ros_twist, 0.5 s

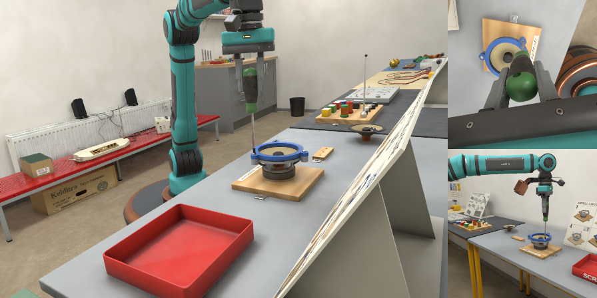R 777 -169 255, 0 0 -100, -72 -69 0, 32. Camera 1368 -647 346, -80 53 -30, 57 82 -8

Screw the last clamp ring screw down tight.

twist: {linear: {x: 0.000, y: -0.001, z: -0.001}, angular: {x: 0.00, y: 0.01, z: -1.94}}
gripper: {position: 0.022}
